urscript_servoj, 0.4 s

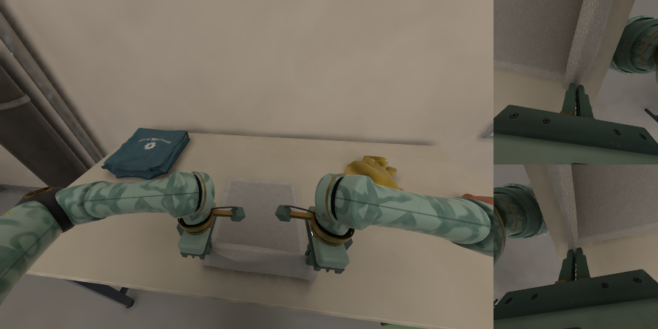R joints 79 37 -78 132 123 -124 46, 338 -119 928, -3 1 -100, 100 1 -3, 4. L joints 71 39 -74 133 120 -128 45, 339 134 905, -3 0 -100, -100 -1 3, 4. Torso joints 295. Base. Head 7 40. Camera 167 10 1341, 76 9 -64, 12 -99 0
servoj([1.3803, 0.6456, -1.3579, 2.3088, 2.1529, -2.1664, 0.7955]) # right
rq_move(245) # right
servoj([1.2425, 0.6845, -1.2954, 2.3143, 2.0886, -2.2346, 0.7872]) # left
rq_move(246) # left
set_torso([0.295])
set_base([0.000, 0.000, 0.0000])
set_head([0.1220, 0.6986])

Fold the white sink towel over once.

servoj([1.3556, 0.6242, -1.3317, 2.1383, 2.1739, -2.1667, 0.6481]) # right
rq_move(251) # right
servoj([1.2401, 0.6601, -1.2717, 2.1679, 2.1246, -2.2294, 0.6688]) # left
rq_move(247) # left
set_base([0.000, 0.000, -0.0001])
set_head([0.1245, 0.6986])
